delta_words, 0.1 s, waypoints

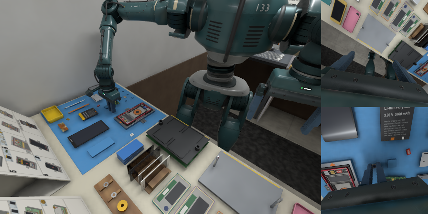R -232 518 623, -1 100 0, -78 -1 62, 12. L 296 260 283, 0 100 0, -92 0 40, 110. Base. Camera 532, 2 62 78, 100 -3 0

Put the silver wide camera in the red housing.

R right 1 up 8 tipaway 0 close 3 B500500500
